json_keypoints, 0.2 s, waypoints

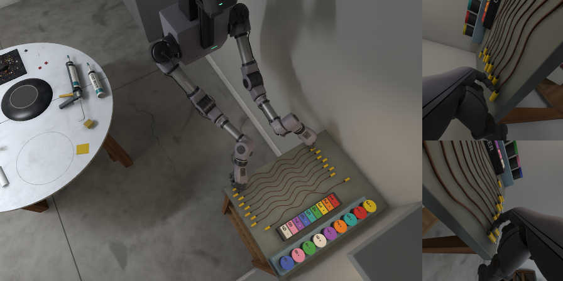R 698 -216 14, -4 -54 -84, 98 -17 6, 44, tips 15 6 121, 24 86 123, 5 44 74, -11 40 66, -27 37 60. L 721 284 15, 1 55 -84, -100 -7 -6, 44, tips 15 -6 122, 24 -86 123, 5 -43 74, -11 -40 67, -27 -37 60. Base. Camera 897 -479 1367, -33 20 -92, 54 84 -1
{"right": {"points": [702.6, -151.3, 115.4, 666.5, -210.7, 12.4, 729.9, -221.4, 16.5], "thumb": [15.2, 5.5, 121.4], "index": [24.2, 86.3, 122.7], "middle": [5.0, 43.5, 74.2], "ring": [-11.3, 39.6, 66.1], "little": [-27.0, 37.4, 59.6]}, "left": {"points": [719.1, 218.8, 115.1, 688.7, 282.1, 12.7, 752.4, 286.6, 16.5], "thumb": [15.4, -5.8, 122.2], "index": [24.1, -86.0, 122.7], "middle": [5.0, -43.4, 74.2], "ring": [-11.3, -40.2, 66.7], "little": [-27.0, -37.4, 59.6]}, "base": [0.0, 0.0, 0.000]}

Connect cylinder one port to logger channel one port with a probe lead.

{"right": {"points": [701.4, -151.6, 111.9, 665.6, -212.1, 9.8, 726.6, -222.3, 13.3], "thumb": [15.2, 9.5, 116.4], "index": [24.2, 84.3, 117.7], "middle": [5.0, 43.5, 74.0], "ring": [-11.2, 39.7, 66.0], "little": [-26.7, 37.5, 59.6]}, "left": {"points": [717.9, 219.1, 111.6, 687.5, 283.3, 10.1, 749.3, 287.6, 13.3], "thumb": [15.4, -8.8, 117.2], "index": [24.1, -84.0, 117.7], "middle": [5.0, -43.4, 74.0], "little": [-26.7, -37.5, 59.6]}, "base": [0.1, 0.0, 0.000]}
